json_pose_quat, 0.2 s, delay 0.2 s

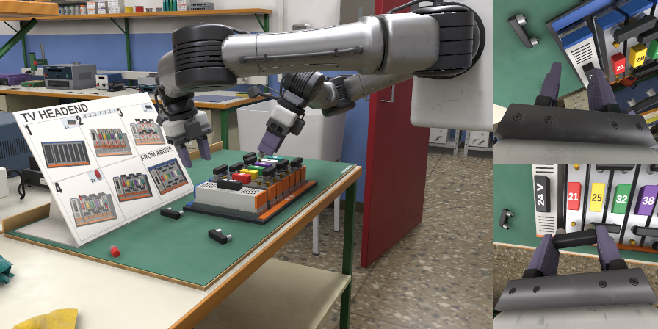R 422 59 164, 42 17 -89, 24 -97 -7, 54. L 564 163 143, -18 -17 -97, -51 -83 24, 39. Base. Camera -74 1098 417, 46 -85 -25, -88 -47 -1
{"right": {"position": [0.422, 0.059, 0.164], "rotation": [0.063, -0.966, -0.109, -0.226], "gripper": 0.054}, "left": {"position": [0.564, 0.163, 0.143], "rotation": [0.109, 0.953, -0.275, -0.063], "gripper": 0.039}, "base": [0.000, 0.000, 0.000]}

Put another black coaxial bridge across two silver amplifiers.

{"right": {"position": [0.413, 0.060, 0.139], "rotation": [0.026, -0.994, -0.044, -0.092], "gripper": 0.044}, "left": {"position": [0.586, 0.199, 0.097], "rotation": [0.049, 0.984, -0.169, -0.026]}}
